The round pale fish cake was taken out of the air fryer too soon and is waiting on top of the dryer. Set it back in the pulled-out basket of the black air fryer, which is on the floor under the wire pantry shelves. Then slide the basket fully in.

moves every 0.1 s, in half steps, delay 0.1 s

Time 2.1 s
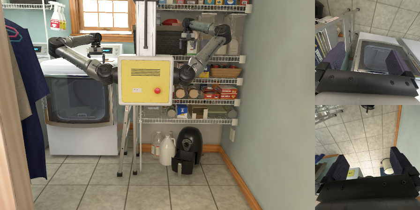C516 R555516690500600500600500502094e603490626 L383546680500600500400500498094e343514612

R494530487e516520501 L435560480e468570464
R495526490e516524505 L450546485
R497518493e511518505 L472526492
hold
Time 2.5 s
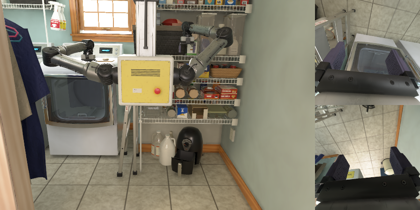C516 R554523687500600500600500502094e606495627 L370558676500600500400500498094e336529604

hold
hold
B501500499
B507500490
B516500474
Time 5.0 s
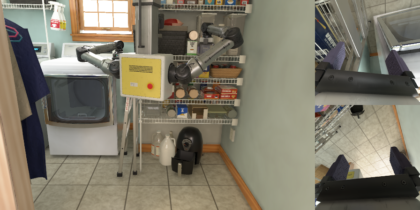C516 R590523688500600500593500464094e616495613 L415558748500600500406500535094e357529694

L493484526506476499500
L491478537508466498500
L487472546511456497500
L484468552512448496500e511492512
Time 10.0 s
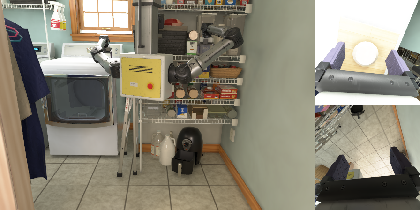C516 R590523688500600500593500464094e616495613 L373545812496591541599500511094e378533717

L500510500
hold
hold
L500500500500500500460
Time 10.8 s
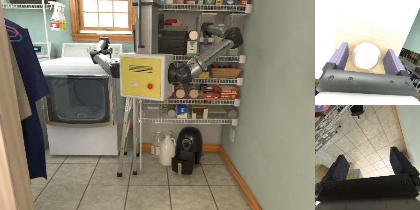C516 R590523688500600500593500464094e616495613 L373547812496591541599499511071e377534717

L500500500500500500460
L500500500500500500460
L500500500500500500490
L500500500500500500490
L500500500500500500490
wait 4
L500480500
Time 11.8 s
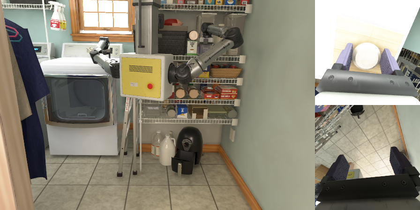C516 R590523688500600500593500464094e616495613 L373547812496591541599499511063e377534717

L499458497
L504442486500504500500
L506444468500506500500
L510464435500512500500
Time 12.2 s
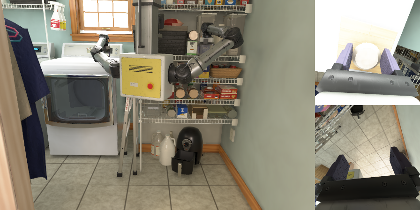C516 R590523688500600500593500464094e616495613 L373539810497591541600499509063e379530717

L512488406500518500500
L512504390500522500500
L513510385498524499500
L512520387498524499500
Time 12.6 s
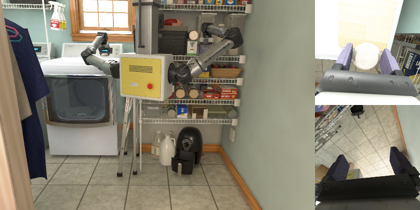C516 R590523688500600500593500464094e616495613 L376536791501591542600500497063e364535705

L510530390498526499500
L506544393497528501500
L503554398498528499500
L499568407497526498500
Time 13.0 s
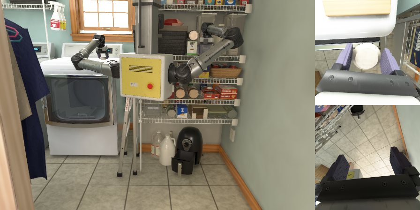C516 R590523688500600500593500464094e616495613 L377543769508591541598501479063e350543688

L496578415497524498500
L496586424498524499500
L493592432500524500500e475532409
L491600440498522499500e480532412
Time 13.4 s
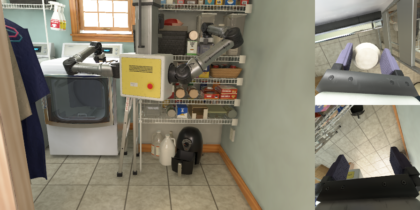C516 R590523688500600500593500464094e616495613 L376562750516591538592501460063e340552664

L489602446498520499500e486528420
L489602453500518500500e490520425
L489606458500516500500e493516432
L487606461500514500500e496514439
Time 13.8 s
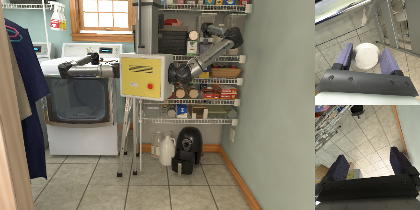C516 R590523688500600500593500464094e616495613 L375580741520591535586500450063e338556652

L487606464500514500500e499512450
L487602468500514500500e501512461
L488600471500512500500e501512468
L490576478500508500500
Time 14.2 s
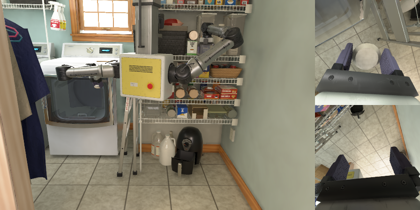C516 R590523688500600500593500464094e616494613 L372605734524591533580500441063e338559640

L493554484500506500500
L495526492
hold
hold
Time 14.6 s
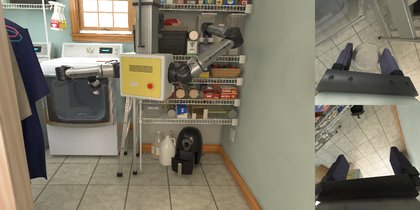C516 R590523688500600500593500464094e616495613 L371612731525591532579500438063e338559638

L500500500
hold
L499510487500504500500
L498524473500510500500
L500536458498514499500
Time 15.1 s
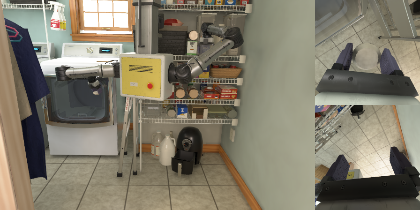C516 R590523688500600500593500464094e616495613 L371614729526591532577500436063e338559636

L499540452498516499500e503510464
L499534460500514500500
L499526471500510500500
L501514484
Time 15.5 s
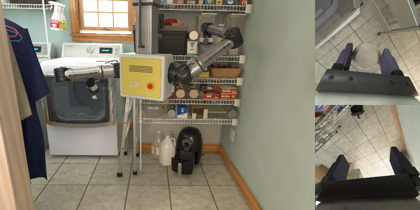C516 R590523688500600500593500464094e616495613 L371622721529591528570500429063e339561630

hold
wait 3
L498500499
L497502501
L497504501e499494502
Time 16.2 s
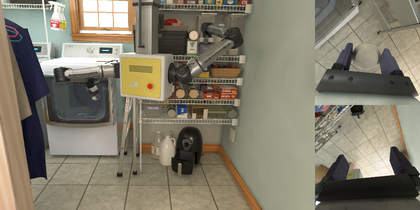C516 R590523688500600500593500464094e616495613 L371622720529591528570500429063e339560630

L497504501500498500500e498486503
L494506501500496500500e498484503
L493510500500496500500e497480508
L493512500500496500500e496474510
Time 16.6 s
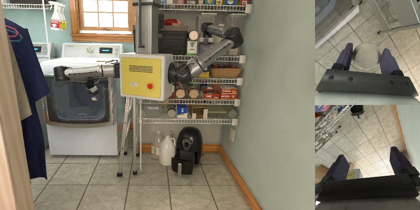C516 R590523688500600500593500464094e616495613 L370623720529591529571500430063e339558630

L493512500500494500500e497472512
L490514501500494500500e497470512
L488518500500494500500e498470515
L488520500500494500500e497472520
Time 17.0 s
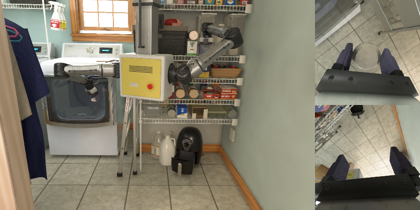C516 R590523688500600500593500464094e616495613 L368626720528591530574500433063e338551634

L488522500500492500500e500468523
L489526498500492500500e499466528
L489528495500492500500e500468526
L487528494500490500500e501466532
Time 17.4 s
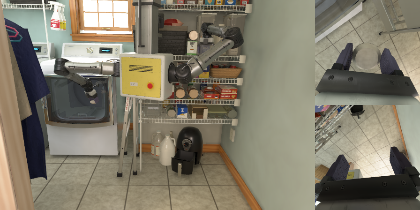C516 R590523688500600500593500464094e616494613 L366631720526591531577499437063e338545639

L488532493500490500500e503470537
L486532492502492501500e504472535
L486538489500492500500e504478538
L486540484499490502500e505480541
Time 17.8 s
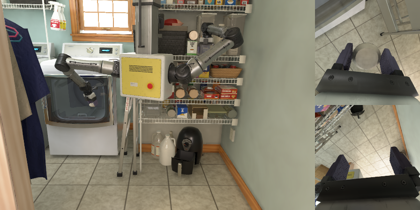C516 R590523688500600500593500464094e616495613 L363638718524591533581500442063e338539646

L487542480500490500500e506482546
L486546477500490500500e507486549
L484546473500488500500e508492547
L484544469499488502500e506494546
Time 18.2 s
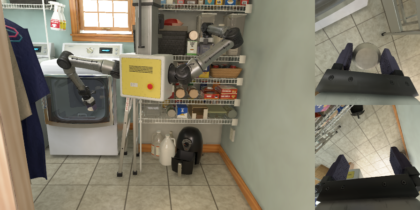C516 R590523688500600500593500464094e616495613 L361646715522591534585500447063e339537654

L488538471499492502500e508498543
L491526480500494500500e512498538
L492522483500494500500e509500534
L486536463500490500500e508510536
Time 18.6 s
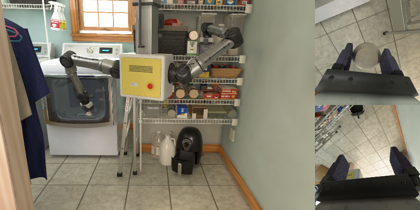C516 R590523688500600500593500464094e616495613 L358654709519591536588500453063e341536664

L478552441500486500500e507524535
L476554433500486500500e506530532
L476544433500486500500e504530524
L476538433499486502500e506530525
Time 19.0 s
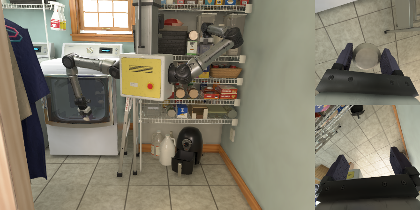C516 R590523688500600500593500464094e616495613 L354664698516591537592500461063e343542671

L474532432499486502500e504530519
L475530427500486500500e503530514
L475524427500486500500e502530508
L475522423500488500500e500534504
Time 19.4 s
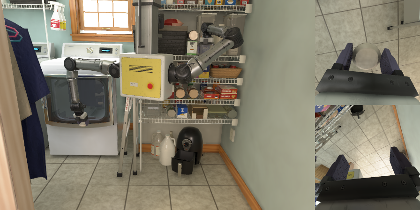C516 R590523688500600500593500464094e616495613 L349671683512591539596500471063e343548674

Re499504502 L474514425500488500500e500530500
L474510425500488500500
L473504426499486502500
L475502427499488502500
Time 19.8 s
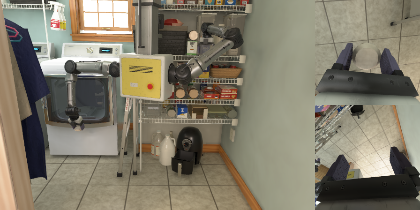C516 R590523688500600500593500464094e616495613 L344673670509591540598500478063e343553674

L475498427500488500500
L475494430500490500500
L478492434500490500500
L479490440500490500500
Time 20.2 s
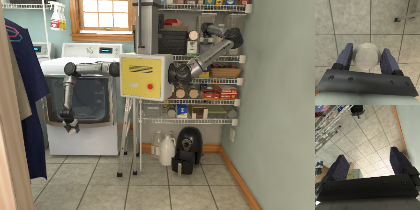C516 R590523688500600500593500464094e616495613 L338673653505591540599500488063e343559671

L480488445500492500500
L481486448500492500500e495508482
L482486453500492500500
L482484453
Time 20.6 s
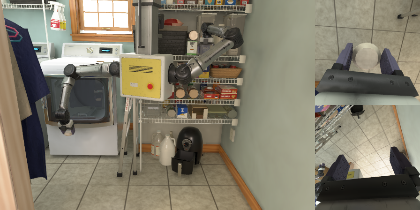C516 R590523688500600500593500464094e616495613 L335671644503591541600500493063e342561669

L487486461500494500500
L489490472
L490490478500496500500
L493492481
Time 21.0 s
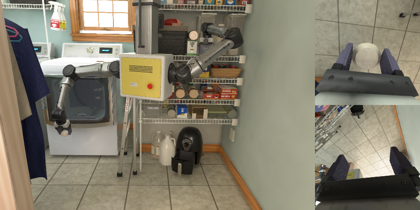C516 R590523688500600500593500464094e616495613 L332668635501591541600500497063e342562666

L496494488
hold
hold
L500500500
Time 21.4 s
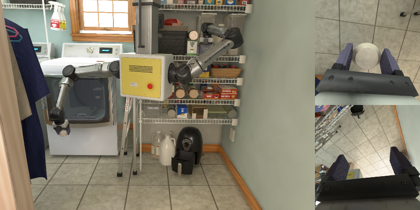C516 R590523688500600500593500464094e616495613 L331667633501591541600500498063e342563666

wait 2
L500500500500498500500
L499502502499494502500
L496508502499486502500
L494514501499476502500
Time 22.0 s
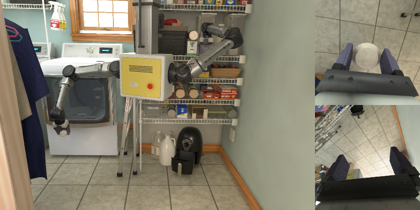C516 R590523688500600500593500464094e616495613 L331668633499592540600500503063e342563666

L492520502499464502500
L492524502496452502500
L493530500496440502500
L497534498497432501500
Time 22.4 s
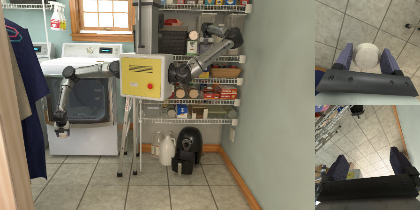C516 R590523688500600500593500464094e616495613 L329673633485592536594502535063e342565665

L501536494497424501500e506522506
L505536492497416501500e506522509
L515538491500410500500e508526510
L523538486501406498500e508524510
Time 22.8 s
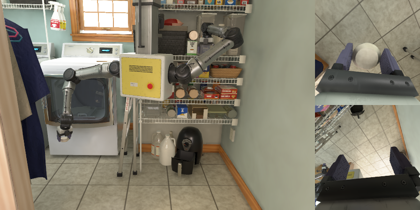C516 R590523688500600500593500464094e616495613 L330680631468592520559502581063e343569666

L535538486501402498500e508522510
L544536483501400498500e509520513
L554532485501402498500e511522516
L561530489500404500500e512520519
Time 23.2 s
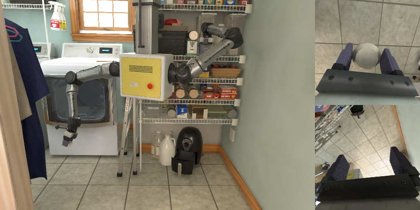C516 R590523688500600500593500464094e616495613 L339688628463593496492501600063e345574669

L568526493500406500500e512518519
L571522495500410500500e512518519
L571516500499418502500e512514519
L566512504496428502500e512512519
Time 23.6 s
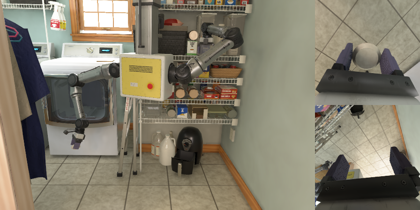C516 R590523688500600500593500464094e616495613 L353693627472593475434500575063e347578673

L562508506496436502500e511512516
L554508508499446502500e508508514
L545504507499456502500e507506511
L535502505497468501500e506506509
